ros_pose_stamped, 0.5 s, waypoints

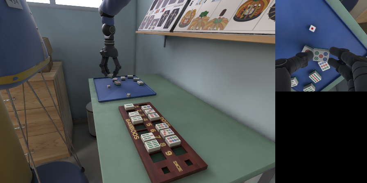R 476 238 879, 1 1 -100, -72 70 0, 36, tips 0 -30 177, 15 29 178, -15 28 178. Camera 405 -655 1141, 25 88 -40, 96 -26 3
pose: {position: {x: 0.4765, y: 0.2385, z: 0.8789}, orientation: {x: -0.390, y: 0.921, z: 0.002, w: 0.004}}
gripper: {position: 0.0359}
thumb: {thumb_x: 0.0000, thumb_y: -0.0301, thumb_z: 0.1766}
index: {index_x: 0.0152, index_y: 0.0289, index_z: 0.1781}
middle: {middle_x: -0.0152, middle_y: 0.0277, middle_z: 0.1782}

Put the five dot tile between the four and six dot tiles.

pose: {position: {x: 0.5298, y: 0.0407, z: 0.8798}, orientation: {x: -0.541, y: 0.841, z: -0.001, w: 0.002}}
gripper: {position: 0.0212}
thumb: {thumb_x: 0.0000, thumb_y: -0.0238, thumb_z: 0.1752}
index: {index_x: 0.0152, index_y: 0.0249, index_z: 0.1777}
middle: {middle_x: -0.0152, middle_y: 0.0228, middle_z: 0.1771}
